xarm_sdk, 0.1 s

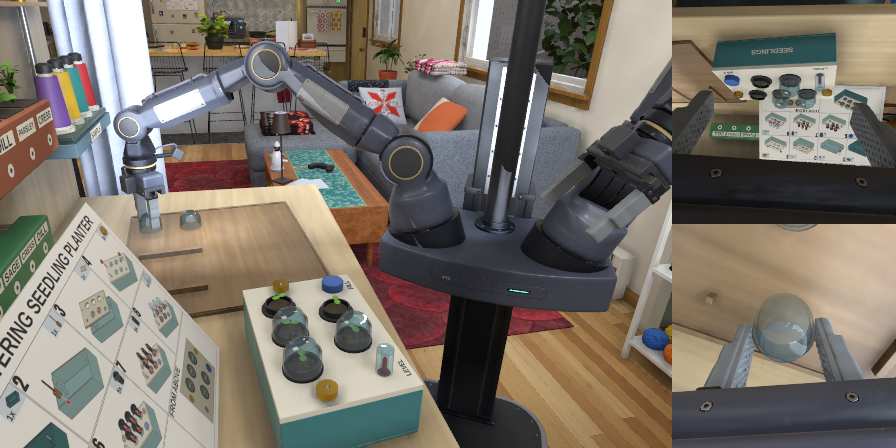R 225 -758 909, 1 0 -100, 42 91 0, 48. L 386 85 1123, 28 -62 -74, 91 40 0, 110. Base. Camera 1045 -21 1364, -86 -29 -41, -33 94 2
right.set_servo_cartesian([225.3, -757.9, 908.8, 180.0, 0.4, 155.2])
right.set_gripper_position(371)
left.set_servo_cartesian([386.2, 85.1, 1123.1, 179.8, 42.6, 113.7])
left.set_gripper_position(850)
base.move(0.0, 0.0, 0.0)

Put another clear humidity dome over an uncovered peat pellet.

right.set_servo_cartesian([244.6, -716.5, 934.7, 179.9, 0.3, 157.0])
right.set_gripper_position(353)
left.set_servo_cartesian([386.1, 86.0, 1123.1, 179.9, 42.7, 113.7])
base.move(0.0, 0.1, 0.0)
